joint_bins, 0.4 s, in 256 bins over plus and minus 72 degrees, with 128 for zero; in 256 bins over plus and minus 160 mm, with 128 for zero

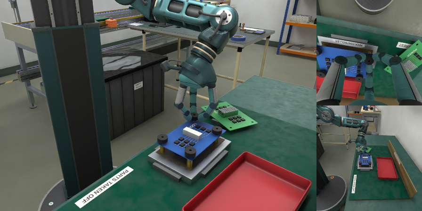R joints -40 30 50 -32 -104 -55, 432 224 84, 0 1 -100, -6 100 1, 19, tips 0 -18 151, 15 9 152, -16 9 151. Torso joints 835. Base. Camera 944 -140 428, -80 40 -46, 44 90 0

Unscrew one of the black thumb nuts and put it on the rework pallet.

126 106 164 118 168 54 8 128 128 128 128 128 128 128 127 127 128 128 128 128
